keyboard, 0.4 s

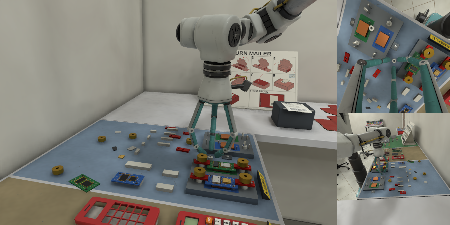R 116 271 535, 3 99 11, -25 12 -96, 24, tips 0 -18 200, 16 9 200, -16 9 200. Base. Camera 298, 0 30 95, 100 -2 0

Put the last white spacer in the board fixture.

> f12 x1
